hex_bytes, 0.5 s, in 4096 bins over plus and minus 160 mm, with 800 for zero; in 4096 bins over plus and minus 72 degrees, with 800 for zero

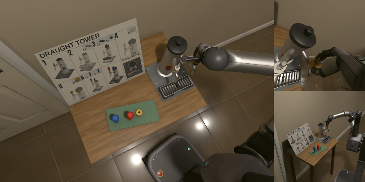R 289 641 355, 0 100 0, 30 0 95, 26, tips 11 20 104, 20 58 105, 5 59 106, -8 36 47. Base. Camera 1668, 6 95 31, 100 -7 0

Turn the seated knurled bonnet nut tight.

7F880280080480B26082C80878C80380585680180085A8048007E983E800800800
